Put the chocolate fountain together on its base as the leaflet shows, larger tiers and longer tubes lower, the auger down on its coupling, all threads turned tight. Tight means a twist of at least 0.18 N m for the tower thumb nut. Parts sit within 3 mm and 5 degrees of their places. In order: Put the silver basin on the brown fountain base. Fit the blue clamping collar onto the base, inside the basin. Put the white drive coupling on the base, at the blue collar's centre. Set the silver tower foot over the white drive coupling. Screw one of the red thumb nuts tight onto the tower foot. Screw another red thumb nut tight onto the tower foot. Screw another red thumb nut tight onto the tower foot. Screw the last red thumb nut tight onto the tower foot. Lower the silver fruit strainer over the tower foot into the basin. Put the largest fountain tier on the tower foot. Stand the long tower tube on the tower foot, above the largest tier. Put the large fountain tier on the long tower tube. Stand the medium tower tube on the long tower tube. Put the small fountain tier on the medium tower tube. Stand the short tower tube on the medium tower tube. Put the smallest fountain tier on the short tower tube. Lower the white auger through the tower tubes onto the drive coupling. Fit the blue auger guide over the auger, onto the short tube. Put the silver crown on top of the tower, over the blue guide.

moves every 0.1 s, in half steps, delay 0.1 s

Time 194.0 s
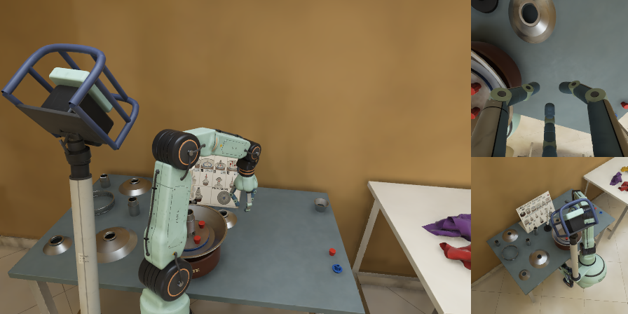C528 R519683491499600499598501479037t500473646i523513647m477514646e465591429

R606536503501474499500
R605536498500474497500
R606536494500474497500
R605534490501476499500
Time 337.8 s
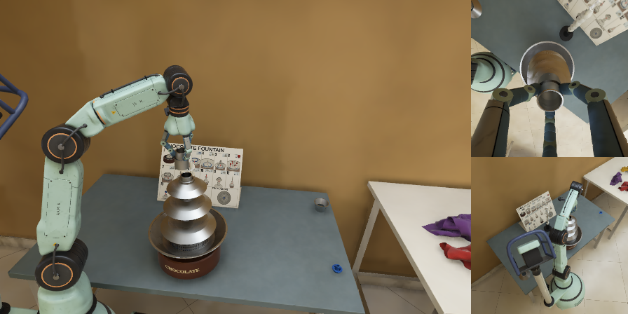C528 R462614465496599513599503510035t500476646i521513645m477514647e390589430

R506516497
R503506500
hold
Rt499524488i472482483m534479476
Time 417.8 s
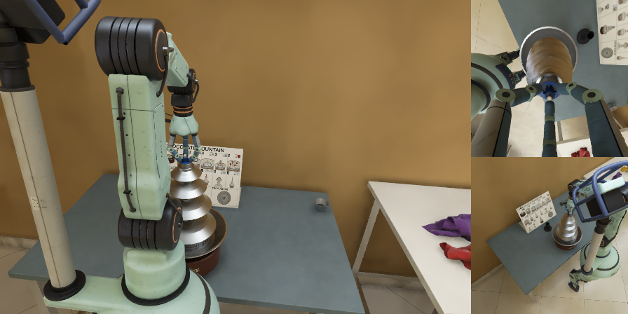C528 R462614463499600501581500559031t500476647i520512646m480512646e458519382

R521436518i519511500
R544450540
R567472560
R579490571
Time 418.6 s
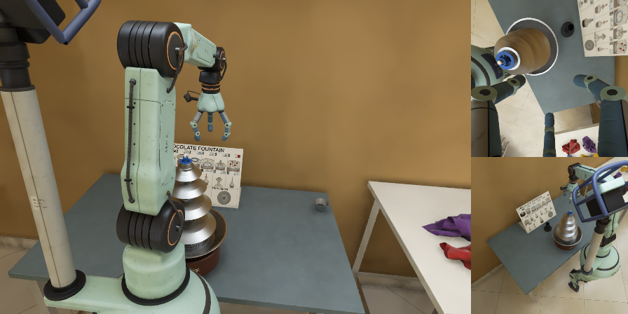C528 R486601485499600500581500559087t500449647i545526646m455526646e464523405

R564504557
R547504543
R529502525
R511500511
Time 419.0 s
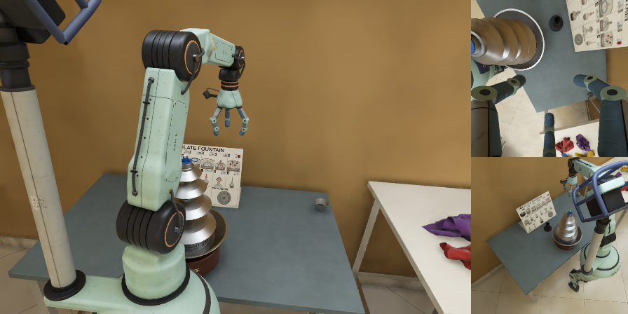C528 R498601496500600501581500559087t500449647i545526646m455526646e468527414

hold
hold
hold
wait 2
R499506499
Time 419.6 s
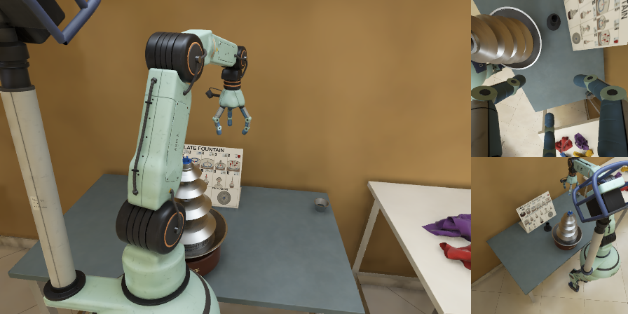C528 R499601497500600501581499559087t500449647i545526646m455526646e469527415

R500516497e500516500
R501528499e500532500
R500536497e500548500
R499536496500500500500e499552499
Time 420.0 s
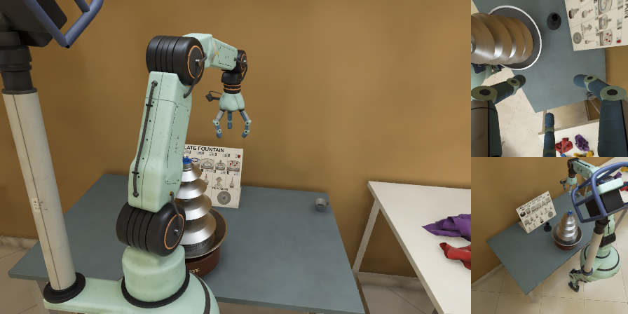C528 R499606497500600501581499559087t500449647i545526646m455526646e469531415

R499546499e499554499
R501552504e500552500
R501544504e500548500
R501540501e499546499
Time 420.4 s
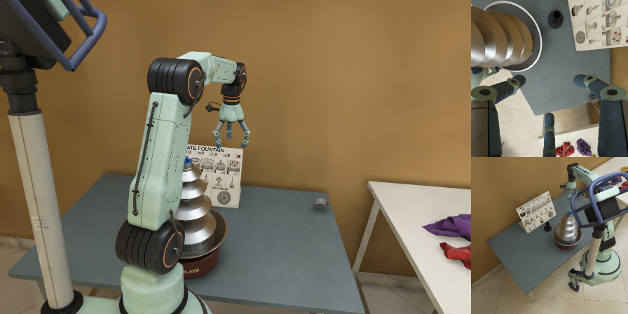C528 R499615497500600501581499559087t500449647i545526646m455526646e469542415

R500536500e499544499
R500536500e499542499
R499536501e499540499
R500536500e499540499
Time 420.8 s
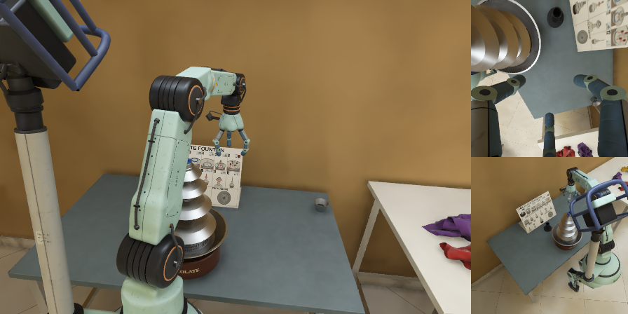C528 R499624497500600501581499559087t500449647i545526646m455526646e469552415

R500538500e499540499
R501538501e499540499
R500538503e500540500
R500542500e499538499
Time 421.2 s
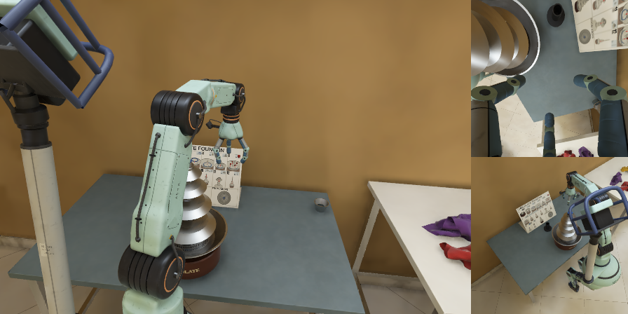C528 R499632497500600501581499559087t500449647i545526646m455526646e469560415

R500540500e499538499
R500542500e499540499
R501544501e499540501
R501542501e499538501
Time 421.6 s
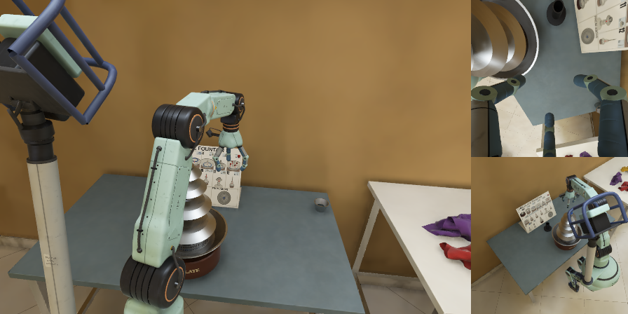C528 R499641497500600501581499559087t500449647i545526646m455526646e469569416

R499538501e497538500
R499540501e497540500
R500542500e497542500
R501540501e497540500
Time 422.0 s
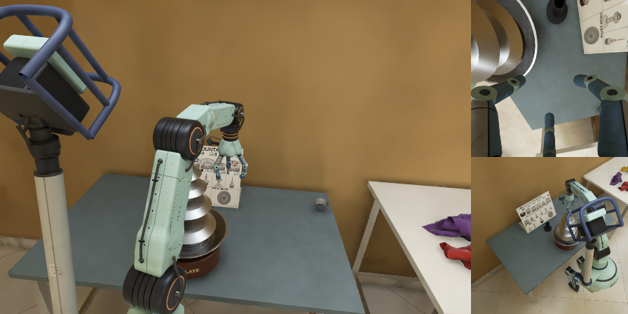C528 R499650497500600501581499559087t500449647i545526646m455526646e468578416

R500538500e497540500
R500540500e496540499
R500540500e496540499
R500536500501500499500e496540499
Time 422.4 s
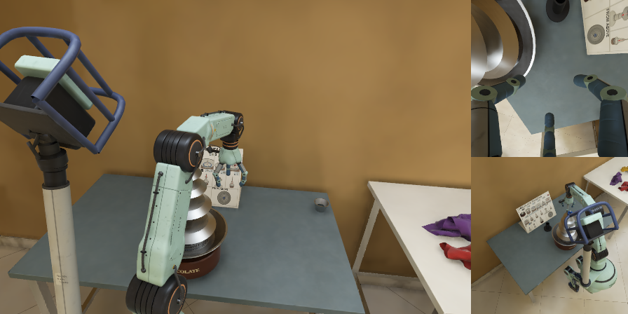C528 R499659497500600501581499559087t500449647i545526646m455526646e468586416

R500528500e494538497
R499518499e497530500
R499508499
hold
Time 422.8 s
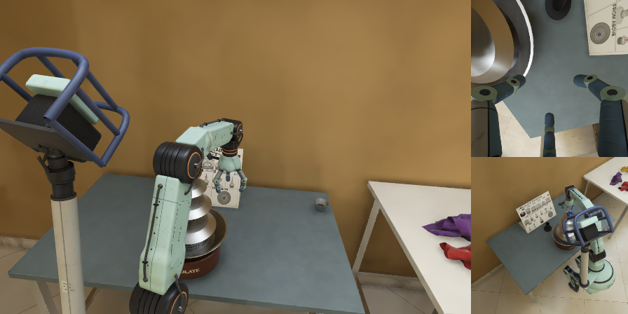C528 R499665497501600502581498559087t500449647i545526646m455526646e467594416

hold
hold
hold
hold
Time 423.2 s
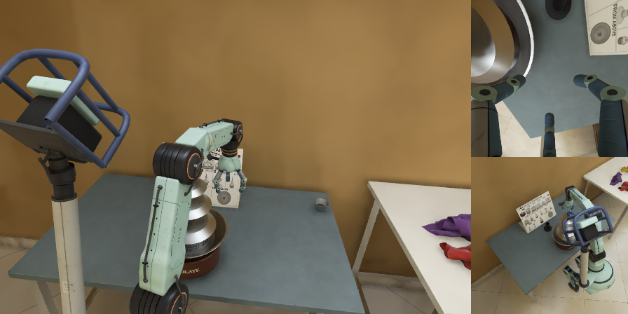C528 R499665497501600502581498559087t500449647i545526646m455526646e467594416

B500499500
B501496500
B502492500
B503489500
B505485500
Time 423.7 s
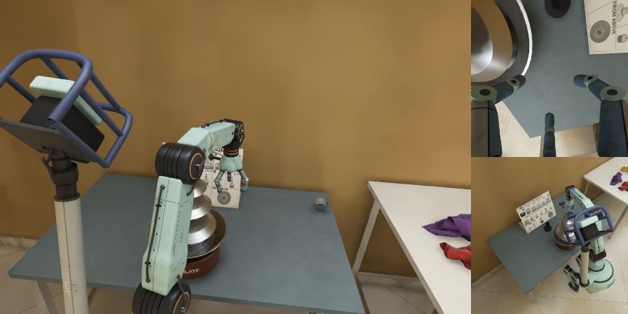C528 R502665497501600502581498559087t500449647i545526646m455526646e468594416

B506480500
B506477500
B507474500
B508471500
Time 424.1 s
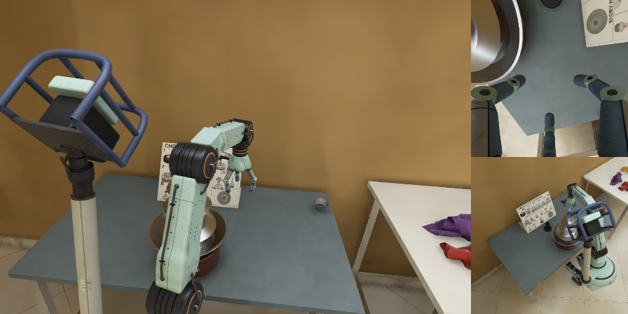C528 R511665499501600502581498559087t500449647i545526646m455526646e477594417

B509469500
B509467500
B510465500
B510463500
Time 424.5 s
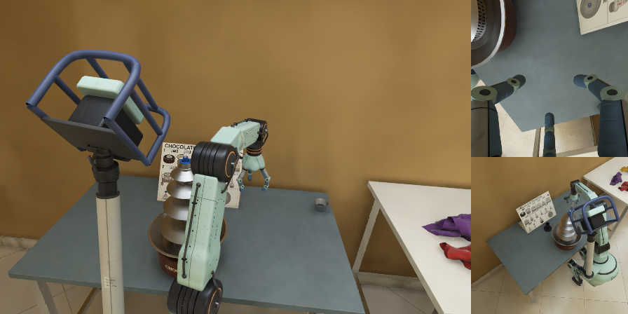C528 R525665502501600502581498559087t500449647i545526646m455526646e490594420

B510461500
B511461499
B511462499
B510463500
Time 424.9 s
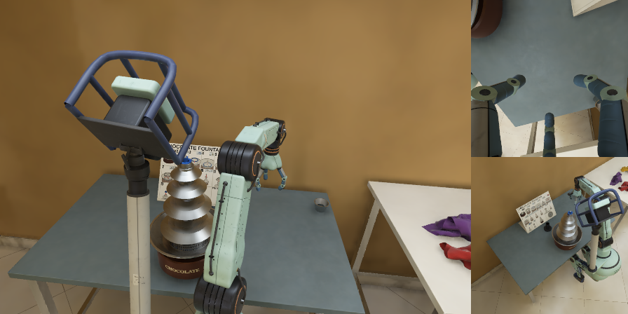C528 R542665505501600502581498559087t500449647i545526646m455526646e507594423

B510462500
B510464500
B510466500
B509468500
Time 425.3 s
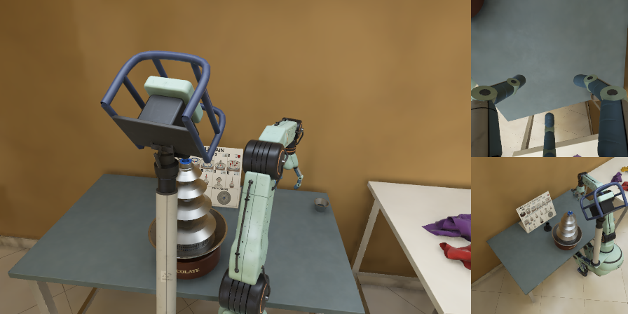C528 R559665507501600502581498559087t500449647i545526646m455526646e524594426

B508470500
B507473500
B507476500
B506479500
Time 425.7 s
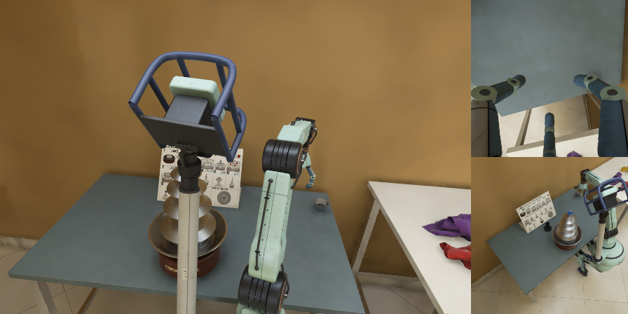C528 R571665510501600502581498559087t500449647i545526646m455526646e537594428

B505482500
B504486500
B503490500
B502495500
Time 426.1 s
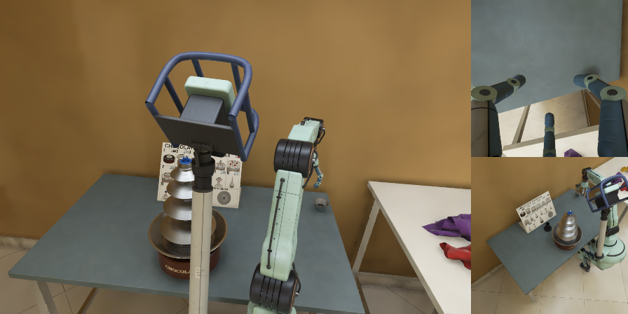C528 R579665511501600502581498559087t500449647i545526646m455526646e545594429

hold
hold
hold
hold
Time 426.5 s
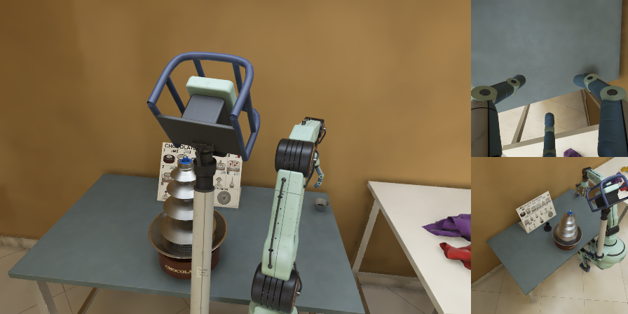C528 R579665511501600502581498559087t500449647i545526646m455526646e547594430

R506508506
R513516513
R527530524
R540542533
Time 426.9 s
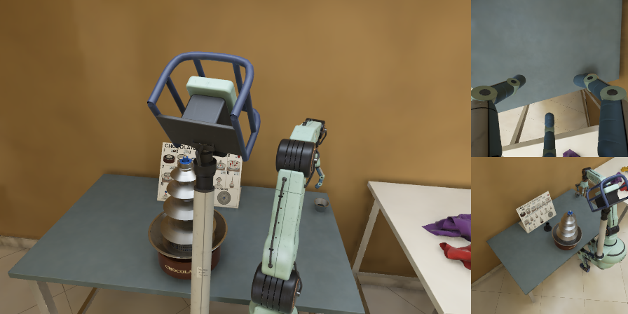C528 R581667513501600502581498559087t500449647i545526646m455526646e547595431

R550556543
R554562547501500499500
R557564550
R557564550
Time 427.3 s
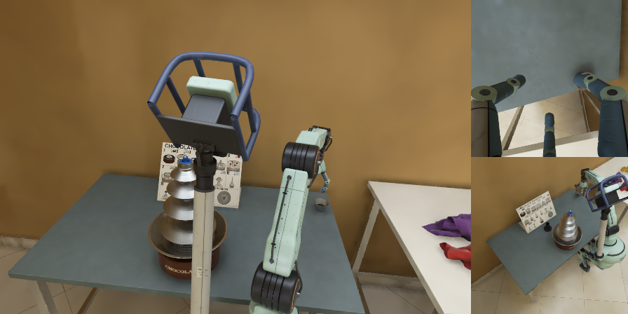C528 R592680523501600501581499559087t500449647i545526646m455526646e554603442

R557566550
R557566550
R557564550504500499500
R556564549
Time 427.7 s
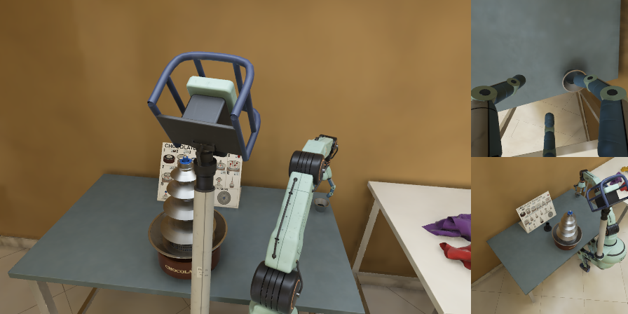C528 R604694534501600501581499559087t500449647i545526646m455526646e563616455

R552558545
R544550540
R532536528
R517520517
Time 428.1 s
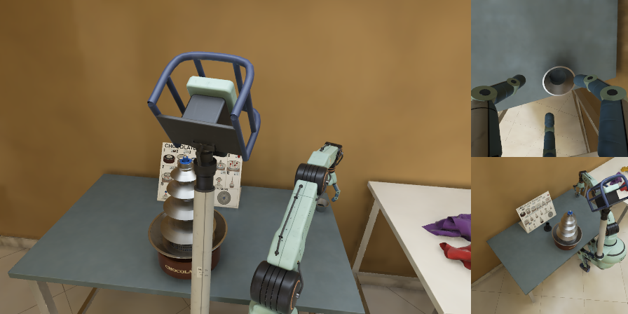C528 R615706543501600502581498559087t500449647i545526646m455526646e572633464

R507508507
hold
R501500501
hold
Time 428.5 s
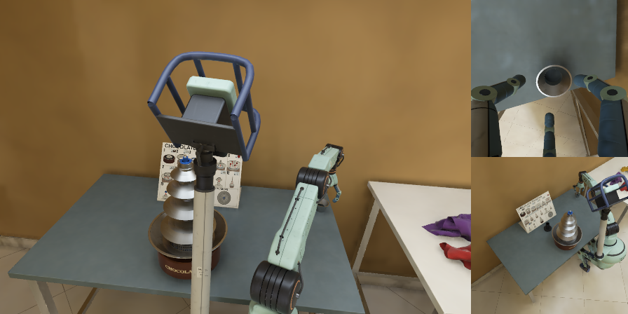C528 R616707544501600503581497559087t500449647i545526646m455526646e574638466

R500500500
hold
R500508503
R502518507
R502536513
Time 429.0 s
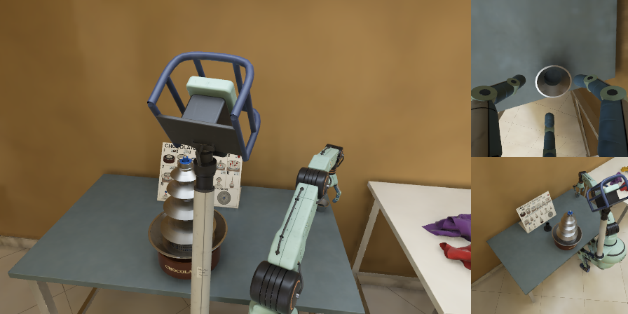C528 R617709545501600503581497559087t500449647i545526646m455526646e574638466

R500552514
R500558511
R500556506t500505500i496497500m504497500
R501544501
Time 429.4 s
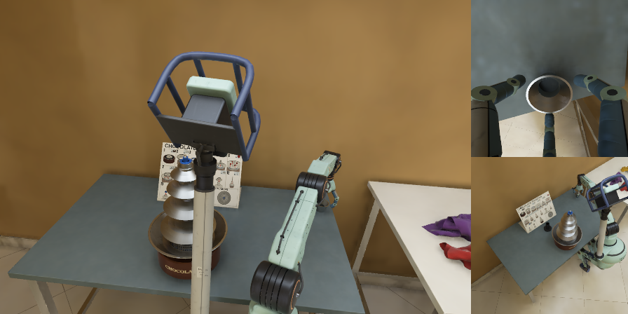C528 R617719547501600503581497559087t500449647i545526646m455526646e575644469

R500526500t500505500i495498500m504497500
R500512500t500505500i495498500m505498500
Rt500505500i496498500m505498500
Rt500505500i496497500m504498500
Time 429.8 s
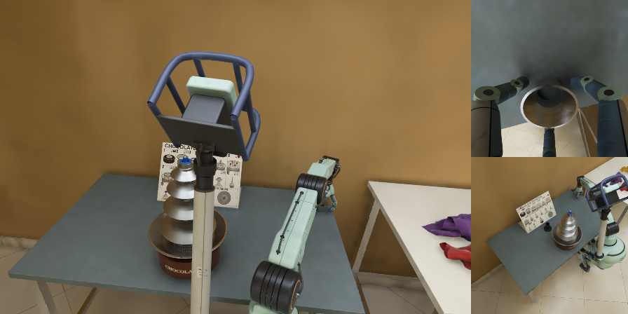C528 R617725547501600503581497559074t500456647i539523646m461523646e575646470

Rt500505500i496497500m504497500
Rt500505500i496498500m504497500
Rt500505500i496498500m504498500
Rt500505500i496498500m504498500
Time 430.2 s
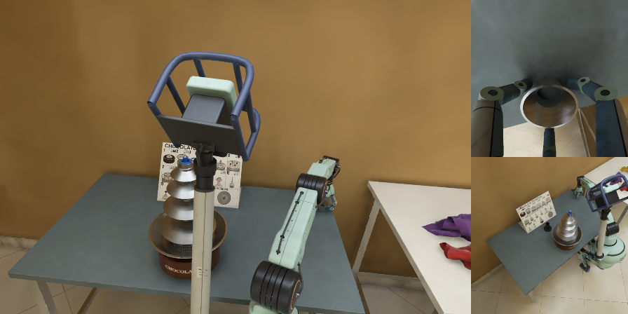C528 R617725547501600503581497559063t500462647i535520647m465520647e575646470

Rt500506500i496498500m504498500
Rt500506500i496498500m504498500
Rt500506500i496498500m504498500
Rt500506500i496497500m504498500
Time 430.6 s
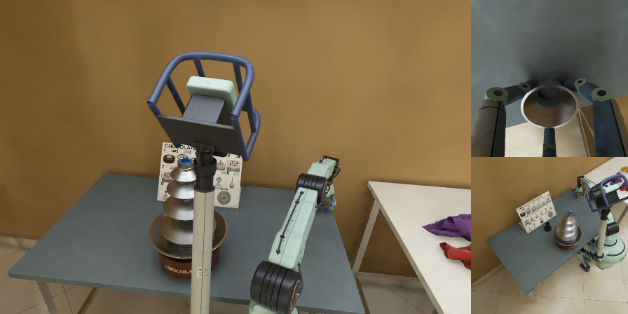C528 R617725547501600503581497559052t500469647i530518647m470517647e575646470

Rt500506500i496497500m504498500
Rt500503500i496497500m504498500
Rt500505498i494497498m505497498
Rt500513494i484491493m516490493
Rt500521490i475486487m525485487
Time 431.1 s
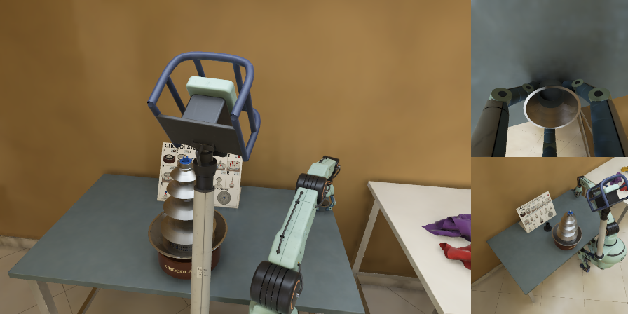C528 R617724547501600503581497559044t500473647i527516647m473516647e575646470

R500498500t500522490i473484486m527484486
R500488500i474485487
R496474499t500520491
R481456490
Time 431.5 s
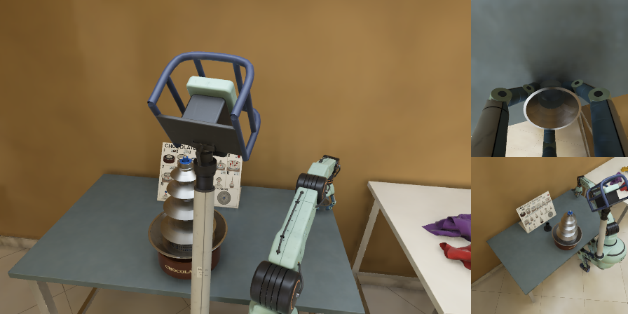C528 R617723547501600503581497559042t500475646i526516646m473515646e575646470

R462442482m527485487
R439442471
R422450463
R415454459
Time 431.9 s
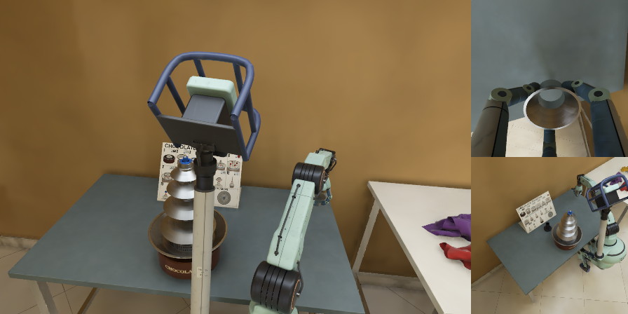C528 R604711541502600504581496559042t500475646i526515646m473515646e566627463

R415454459
R415452459
R416454460
R416454460
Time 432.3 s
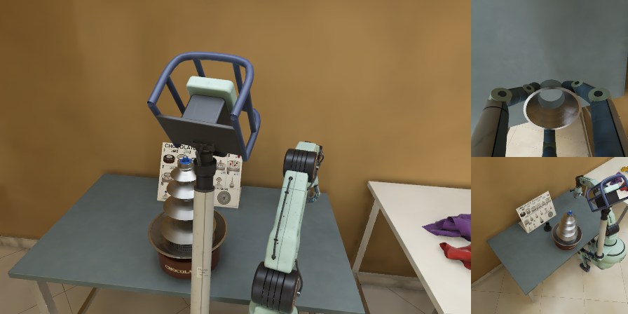C528 R588702533502600504581496559042t500475646i526515646m474515646e558614455

R416454460
R416454460
R416454460
R415454459
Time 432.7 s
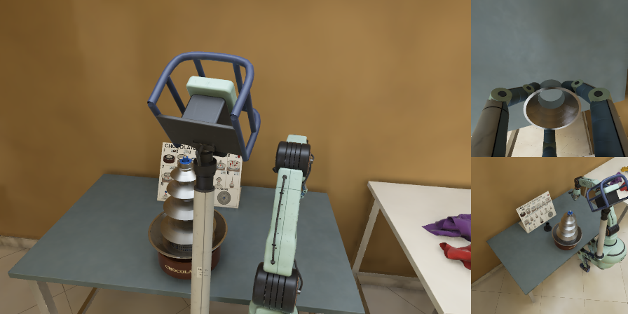C528 R570692524502600504581496559042t500475646i526515646m474515646e548603444

R416456460
R422458463
R432462467
R454474478
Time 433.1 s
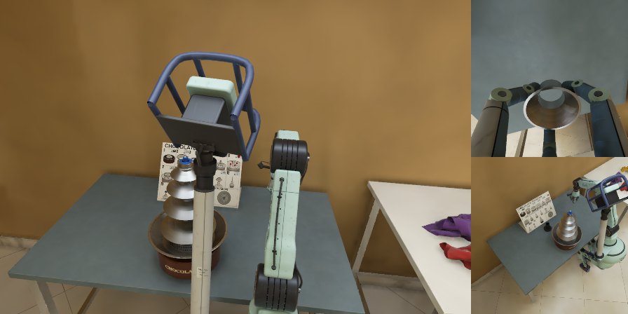C528 R552683516502600504581496559042t500475646i526515646m474515646e542595432

R472484486
R486494495
hold
hold
